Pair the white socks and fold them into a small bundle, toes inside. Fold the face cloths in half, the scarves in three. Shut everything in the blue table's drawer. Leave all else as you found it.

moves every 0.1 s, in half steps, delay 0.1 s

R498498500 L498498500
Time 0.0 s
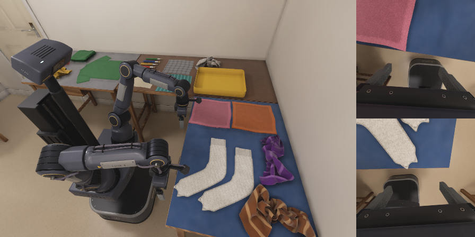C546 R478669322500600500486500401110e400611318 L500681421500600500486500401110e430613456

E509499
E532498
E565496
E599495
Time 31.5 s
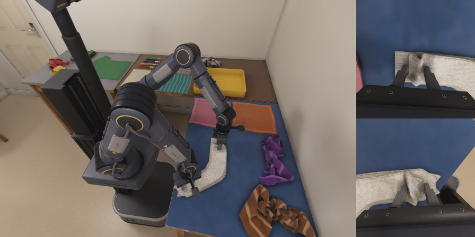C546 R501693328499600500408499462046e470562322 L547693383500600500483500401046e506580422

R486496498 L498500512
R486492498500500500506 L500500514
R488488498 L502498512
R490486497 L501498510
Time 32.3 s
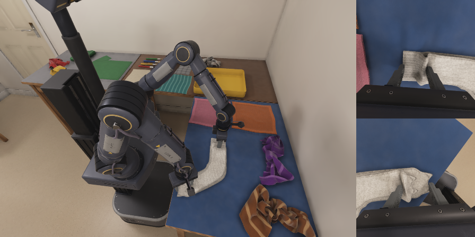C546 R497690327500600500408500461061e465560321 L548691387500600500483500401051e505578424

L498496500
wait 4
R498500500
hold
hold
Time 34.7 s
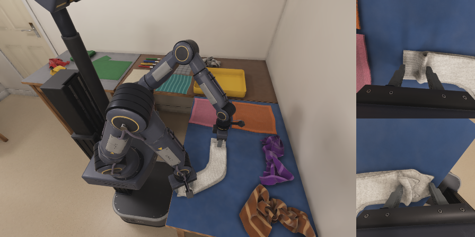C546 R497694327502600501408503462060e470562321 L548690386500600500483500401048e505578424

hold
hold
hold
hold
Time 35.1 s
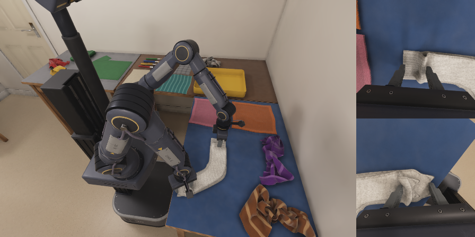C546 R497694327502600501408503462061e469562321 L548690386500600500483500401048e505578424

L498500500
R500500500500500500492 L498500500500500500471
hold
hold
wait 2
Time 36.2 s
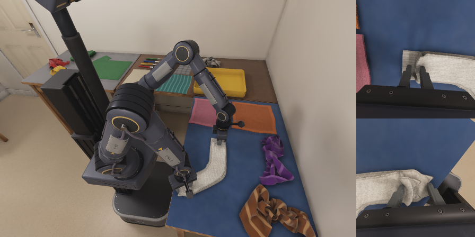C546 R498694327503600502408503462053e470562321 L548691386500600500483500401019e505578424

L498504502
L498504500
hold
hold
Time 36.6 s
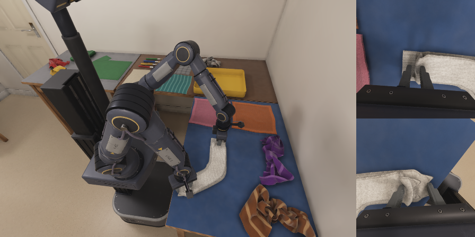C546 R498694327503600502408503462053e470562321 L547692386500600500483500401019e505579424

hold
L500500500
R496502501498500502492 L500502500
hold
L498502500
hold
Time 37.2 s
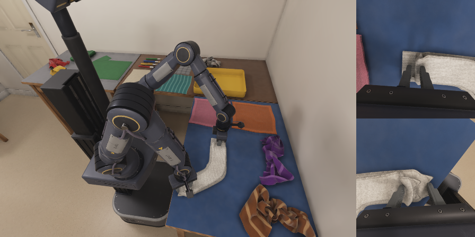C546 R498694327503600501408503462047e470562321 L548693386500600500483500401019e506579424

L498502500
hold
R496502501500500502492 L498502500
R498502500
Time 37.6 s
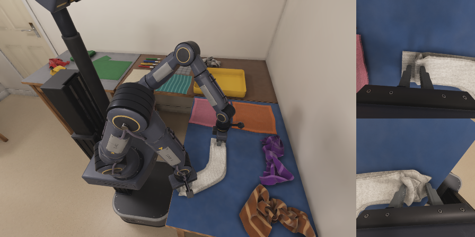C546 R498694327503600501408503462038e470562321 L548693386500600500483500401019e506579423

R500502500500500502492 L498502502
R502502502 L498502502
R503502504498500502492 L498502500
R505502503 L498502500
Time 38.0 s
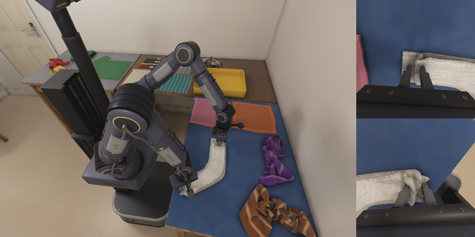C546 R499694327503600501408503462024e470562321 L548694386500600500483500401019e506580423

R503502504500500500492 L498502500
R505502503500500500500 L498504500
R502502502500500502492
R505502503
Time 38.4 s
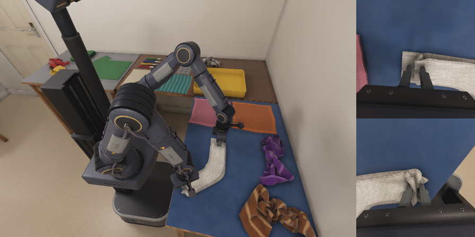C546 R500694328503600501408503462009e471563322 L548694386500600500483500401018e506580423

R503504504
R505502503
R507502505
R509502505
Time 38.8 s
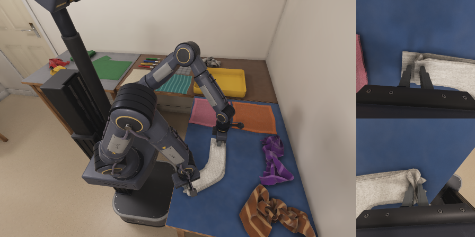C546 R501694328502600501407502462008e471563322 L548694386500600500483500401018e506580423

hold
R504502501
R504502501500500498500
hold
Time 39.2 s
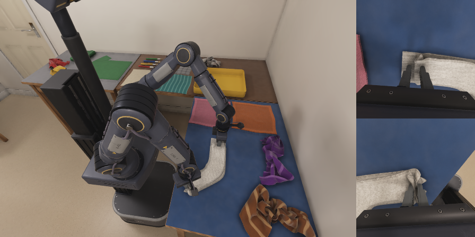C546 R502694329502600501407502462008e472563322 L548694386500600500483500401018e506580423

R502500502
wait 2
L499500510
L503498520
L504496532
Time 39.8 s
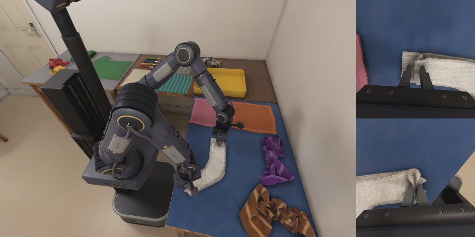C546 R502694329502600501408502462008e472563322 L548694387500600500483500401019e506580424

L506492542
L505486554
L507480562500500500506
L505464566
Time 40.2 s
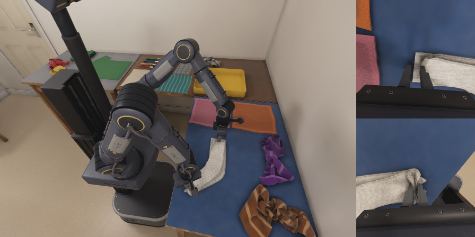C546 R502694329502600501408502462008e472563322 L549692397500600500483500401019e505577431

L501450568500500500510
L497440565
L495438563500500500504
L495438565
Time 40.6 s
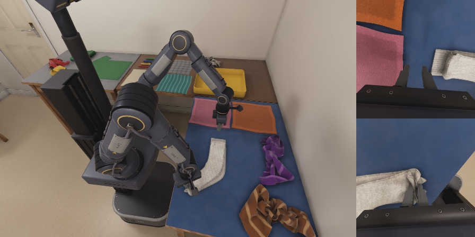C546 R502694329502600501408502462008e472563322 L550681411500600499483499401033e497570442

L497444567
L496448571
L494452575502502500500
L493456578
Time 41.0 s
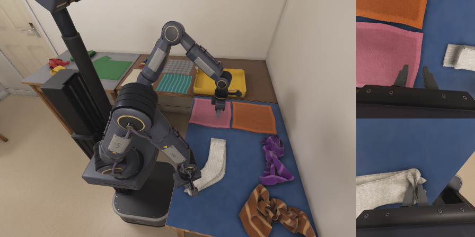C546 R502694329502600501408502462008e472563322 L549670425500600499483499401033e489565451

R500502500 L493458578500502500500
L493460578500502500500
L491462578
L491464580502504500500
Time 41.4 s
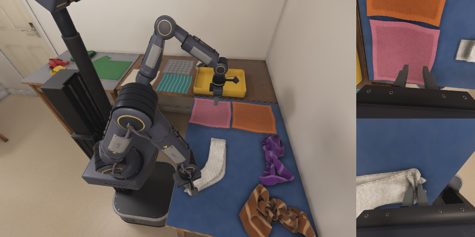C546 R502694329502600501408502462008e472563322 L548661442500600500481500402033e481563458

L491466580
L490472570
L490478558
L494484543500502500500
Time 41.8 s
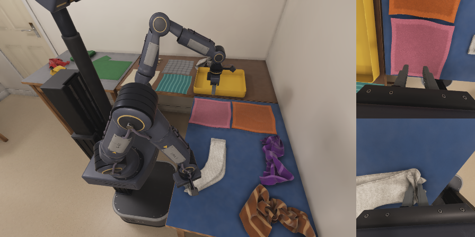C546 R502694329502600501408502462008e472563322 L546655457500600500480500402033e475561462

L496490531
L496494517
hold
hold
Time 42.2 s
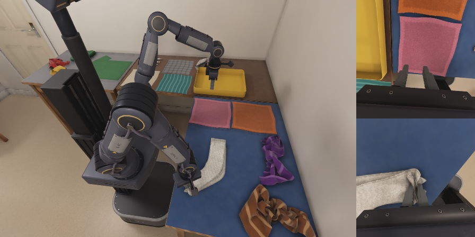C546 R502694329502600501407502462008e472563322 L545653463500600500479500402033e474561463

hold
hold
hold
L498500498
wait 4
L500498498
hold
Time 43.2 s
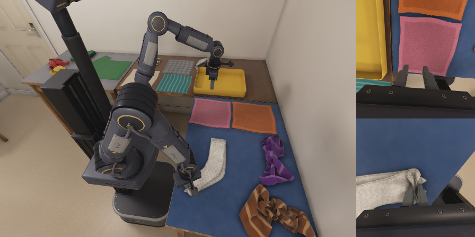C546 R502694329502600501408502462008e472563322 L545653463500600500479500402033e474561463

hold
hold
R503494504500498500500
R507490507500496500500
R510482511498494502500
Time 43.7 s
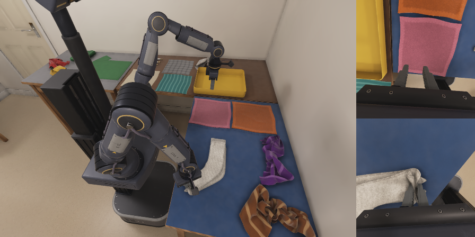C546 R503693330502600501408502461008e471563323 L546653463500600500479500402033e474561463

R512474514498492502500
R517466518498490502500
R519464522499490504500
R521462523497488506500
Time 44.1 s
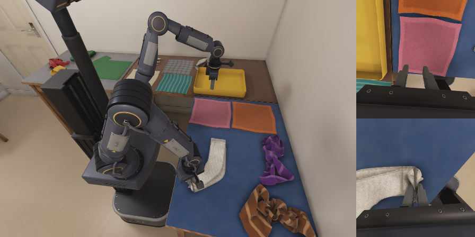C546 R506687333499600500411499455008e468561324 L546653463500600500479500402033e474561463

R521462523497488506500
R522464525497488505500
R522464525497486506500
R522466527495486507500
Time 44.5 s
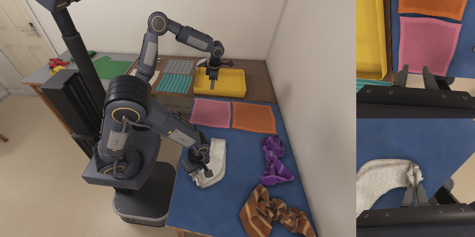C546 R511680338495600497415494447008e467560326 L546653463500600500479500402033e474561463

R522468527493486509500
R524470527491486511500
R524470527491486511500
R524472527491486511500
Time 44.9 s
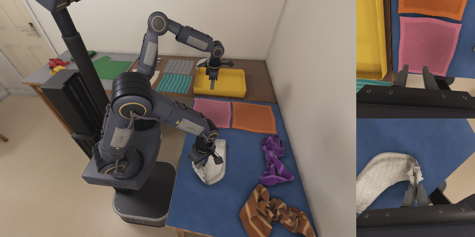C546 R516673344488599490422485439008e470561331 L546653463500600500479500402033e474561463

R524472527489486512500
R526478529489486512500
R528482530489486512500
R528492530488484512500
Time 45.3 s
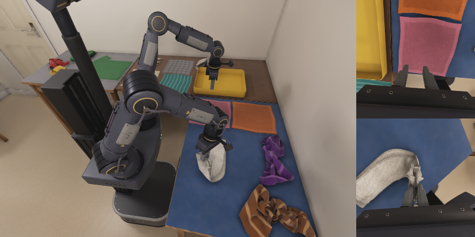C546 R522668350481596481430473433008e475564338 L546653463500600500479500402033e474561463

R529500532486484512500
R529508532486484512500
R528514530487484510500
R526518529487484510500
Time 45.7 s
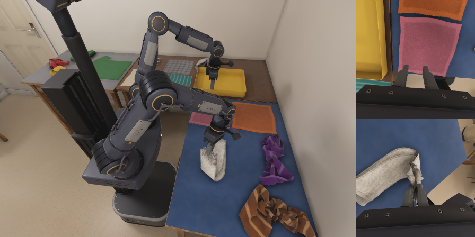C546 R529670357476592469441461429008e484572348 L546653463500600500479500402033e474561463

R524520529487486510500
R524524527487486510500
R524524527489486510500
R524526527489486508500
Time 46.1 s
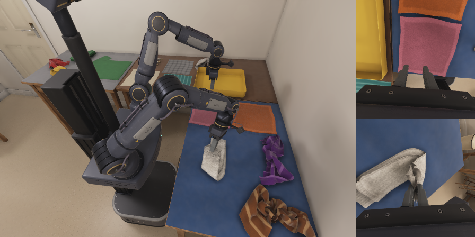C546 R534675364473587458452450428008e491582358 L546653463500600500479500402033e474561463

R526526525489486506500
R523530523489486506500
R521532523489486506500
R521534523489486506500
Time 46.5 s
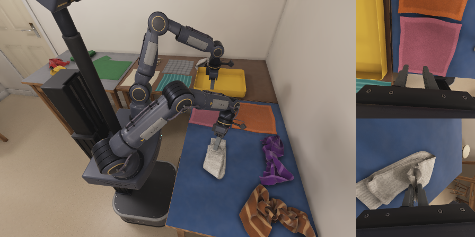C546 R540681369473581448462442428008e496594366 L546653463500600500479500402033e474561463

R521532523491488505500
R519528520492490503500
R514522516494490501500
R512518512496492501500
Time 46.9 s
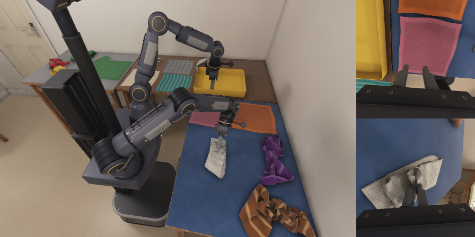C546 R544687374475577441470437429008e499605373 L546653463500600500479500402033e474561463

R507512509
R502506502500498500500
hold
R498498498
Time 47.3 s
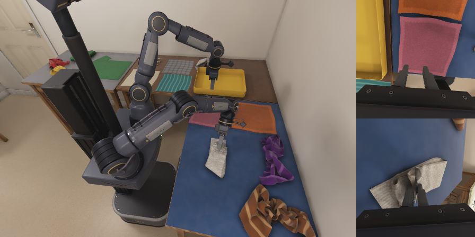C546 R545689375476577440471436429008e499608374 L546653463500600500479500402033e474561463

hold
R500498498500500500509
hold
hold
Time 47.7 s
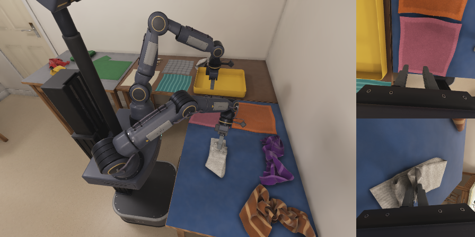C546 R545689375476577440472436429011e499608374 L546653463500600500479500402033e474561463

hold
R496498499500500500511
R495496497
R495494495500500500503
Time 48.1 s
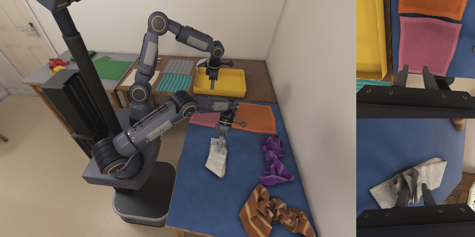C546 R545689375476576440472436429028e499608374 L546653463500600500479500402033e474561463

R497490494
R497486496
R500480502
R501478506
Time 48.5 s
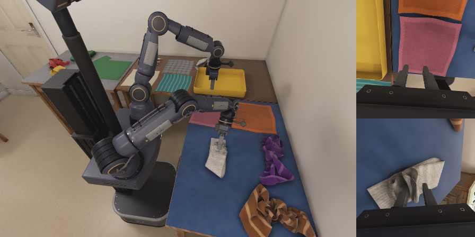C546 R545686375476576440472435429031e499606374 L546653463500600500479500402033e474561463

R499484504
R498492500
hold
hold
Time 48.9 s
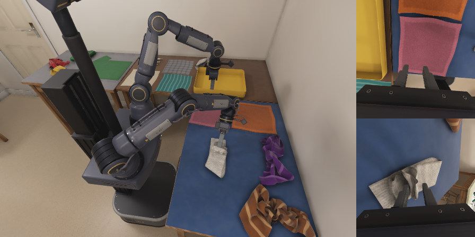C546 R545684375476576440472435429031e498606374 L546653463500600500479500402033e474561463

hold
hold
hold
R497500496
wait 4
R501484506
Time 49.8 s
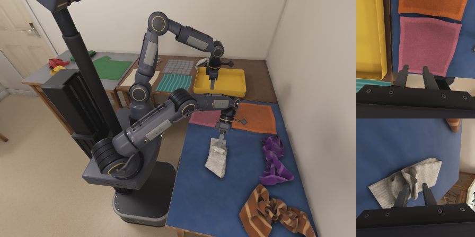C546 R545684375476576440472435429031e498606374 L546653463500600500479500402033e474561463

R504468514502500500504
R504454518504500497500
R504450512509500495510
R497458496519502491500
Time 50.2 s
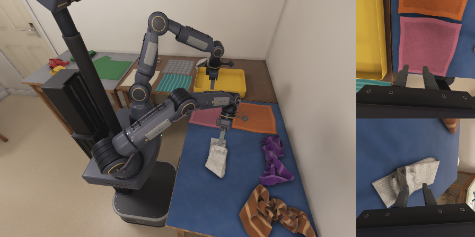C546 R547678378477578442471437428031e497602373 L546653463500600500479500402033e474561463

R491472477527504488516
R484482458531506488500
R479486448531504488506
R476488441531504488500
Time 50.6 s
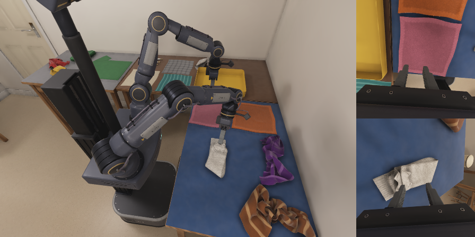C546 R545672373482589458464454418053e492584360 L546653463500600500479500402033e474561463

R475492439530504486505
R477498435530508486500
R479504436528508486504
R479512434527510488500
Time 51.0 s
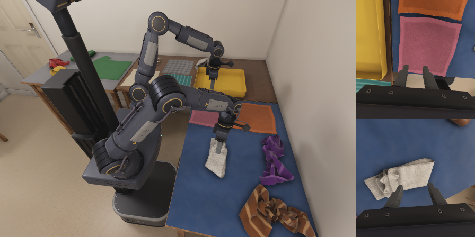C546 R540672360490597479458477413062e485572342 L546653463500600500479500402033e474561463

R479518434525510489503
R482520444519508489500
R487518453515506492500
R489516465511506494500
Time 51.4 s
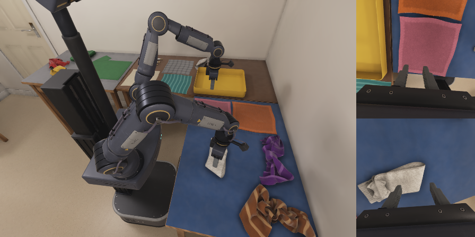C546 R537675348498600495451495413065e480568328 L546653463500600500479500402033e474561463

R492512475507504495500
R494504487504502497500
R497500494
hold
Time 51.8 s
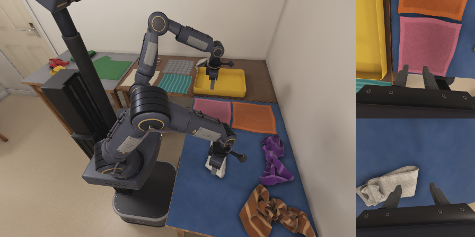C546 R536678343500600500449500414065e479567325 L546653463500600500479500402033e474561463

hold
R498500498504502497500
R498500498507504495497
R498500498513506490500
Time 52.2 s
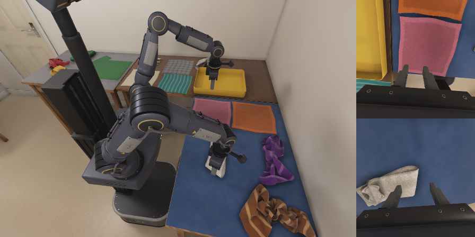C546 R536678343502600502448503415065e478567324 L546653463500600500479500402033e474561463

R498500498516508488500
R498504498522510485500
R498508500526512482491
R500512502526514480500
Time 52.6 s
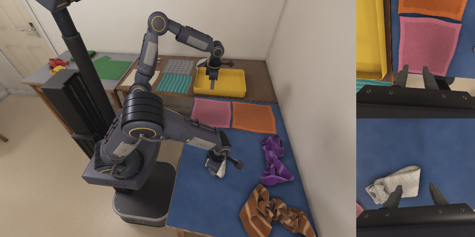C546 R536679343513598517443521421053e475566316 L546653463500600500479500402033e474561463

R503512504525512478495
R503514504527512478500
R502516502526512480497
R502522502522512485500
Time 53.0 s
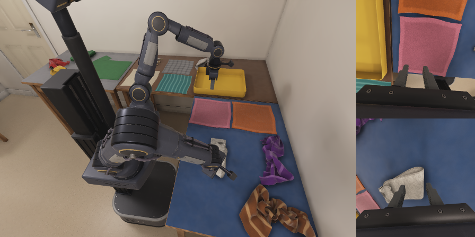C546 R536682344529590532441543432045e473569305 L546653463500600500479500402033e474561463

R503526504518508487500
R503528504511504492500
R501528504
R501524504
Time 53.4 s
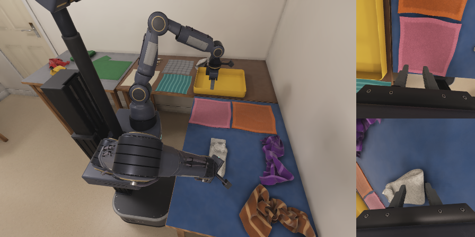C546 R537688344536585538441552438045e476576297 L546653463500600500479500402033e474561463

R500518502
hold
hold
hold
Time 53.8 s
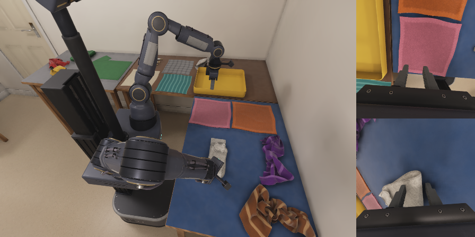C546 R537691345536585538441552438045e477578296 L546653463500600500479500402033e474561463

hold
hold
R498500502
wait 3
R498498498500502498500
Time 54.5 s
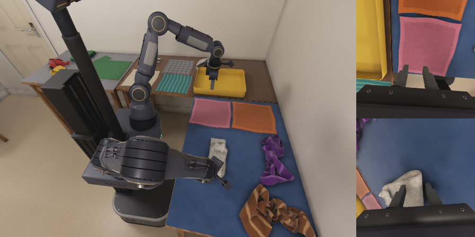C546 R538691345536585538441552438045e478578297 L546653463500600500479500402033e474561463

R498500498
hold
R498502498
hold
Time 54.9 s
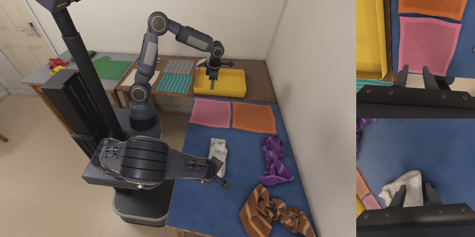C546 R537691345537585538441553439044e478578296 L546653463500600500479500402033e474561463

R498498500
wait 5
R502500502
R507500507500500500493
R510500511
R512500512500500500485
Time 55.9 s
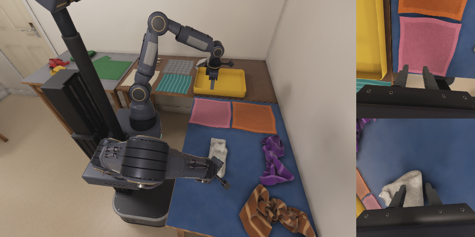C546 R538691346536585538441552438045e479578298 L546653463500600500479500402033e474561463

R510500511
R505500507500500500492
R503502504
R503502504500500500492
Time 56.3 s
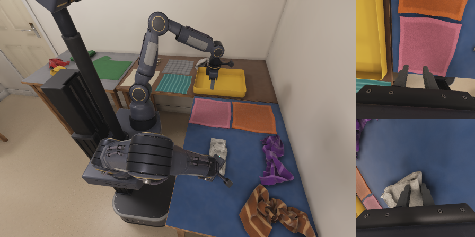C546 R540691348536585538441552438022e481578299 L546653463500600500479500402033e474561463

R500504502
R500504502500500500493
R498504500500500500493
R498504500
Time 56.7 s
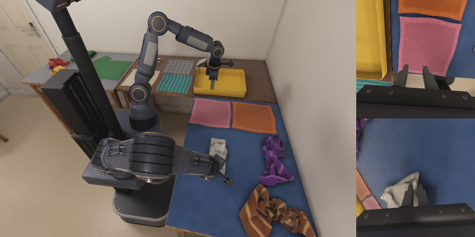C546 R541692348536585538441552438008e482579300 L546653463500600500479500402033e474561463

hold
R496504499
hold
R496502499
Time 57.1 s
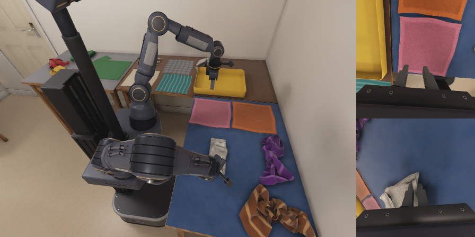C546 R541693348536585538441552439008e482579299 L546653463500600500479500402033e474561463

R496502499
hold
hold
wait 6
R496498503496498503500
